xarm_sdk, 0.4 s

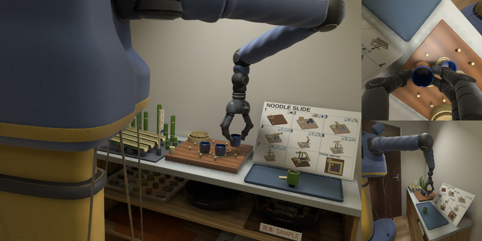R 682 -434 919, -2 -1 -100, -45 89 0, 42, tips 0 -33 176, 15 32 178, -15 32 178. Base. Camera -751 -500 1341, 94 22 -24, 23 -97 3
arm.set_servo_cartesian([682.1, -434.2, 919.1, 180.0, -1.3, -153.0])
arm.set_gripper_position(234)
arm.move_thumb(0.0, -32.5, 176.4)
arm.move_index(15.2, 31.8, 178.0)
arm.move_middle(-15.2, 32.0, 177.7)
base.move(0.0, 0.0, 0.0)

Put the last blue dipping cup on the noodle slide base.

arm.set_servo_cartesian([715.9, -384.8, 905.7, 180.0, -0.9, -154.5])
arm.set_gripper_position(151)
arm.move_thumb(0.0, -18.9, 172.5)
arm.move_index(15.2, 20.2, 175.1)
arm.move_middle(-15.2, 21.3, 174.9)
base.move(-0.1, -0.1, 0.0)
